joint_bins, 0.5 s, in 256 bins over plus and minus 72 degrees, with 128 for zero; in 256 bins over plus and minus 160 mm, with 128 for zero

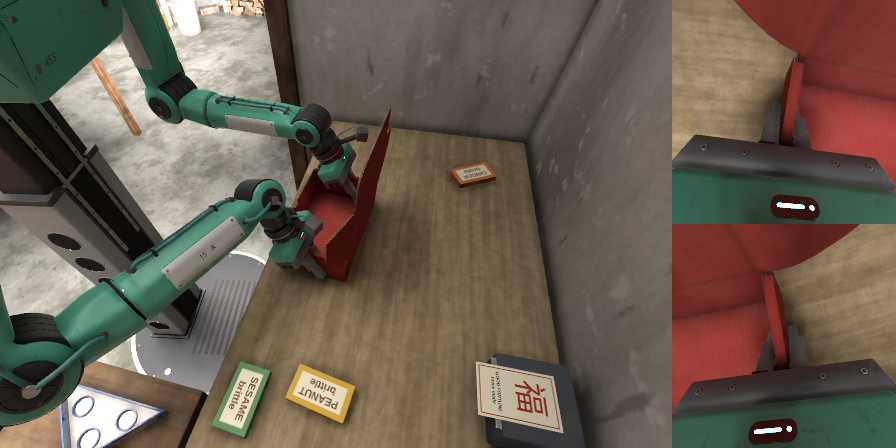R joints 10 23 -57 102 -7 -80 76, 456 -116 23, 48 -13 -87, -28 -96 -1, 11. L joints -3 0 -17 96 -3 -63 3, 525 107 24, 49 -12 -86, -25 -97 0, 10. Torso joints 841. Base. Camera 534 -484 633, -7 62 -78, 100 7 -3

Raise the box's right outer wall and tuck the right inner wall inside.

130 129 129 133 135 122 126 3 128 128 128 128 128 128 128 22 128 128 128 128
